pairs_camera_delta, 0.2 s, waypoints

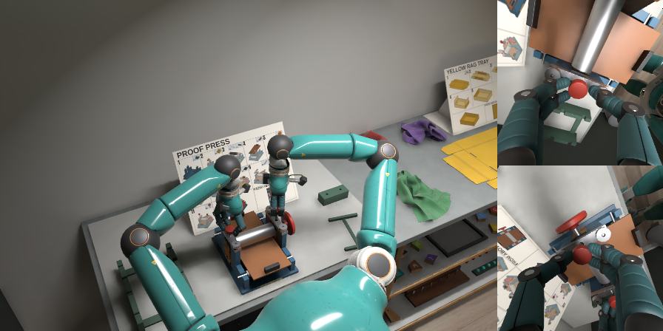R 89 131 1403, 0 78 63, -4 63 -78, 19, tips 0 -18 144, 12 19 146, -12 19 146. L -54 190 1356, 1 78 62, 70 44 -56, 26, tips 0 21 145, 12 -22 146, -12 -22 147. Base. Camera 1177, 0 -78 -63

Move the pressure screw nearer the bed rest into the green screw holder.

R: position x=+0 y=+0 z=-1 grip=-15 thumb thumb_x=+0 thumb_y=+18 thumb_z=-8 index index_x=+0 index_y=-15 index_z=-5 middle middle_x=+0 middle_y=-17 middle_z=-6 | L: position x=-4 y=-11 z=-11 rotation rx=-0.1 ry=+0.0 rz=+0.0 grip=+16 thumb thumb_x=+0 thumb_y=+8 thumb_z=+0 index index_x=+0 index_y=-7 index_z=+0 middle middle_x=+0 middle_y=-9 middle_z=-1 | base forward=+0 left=+0 turn_left=+0.0
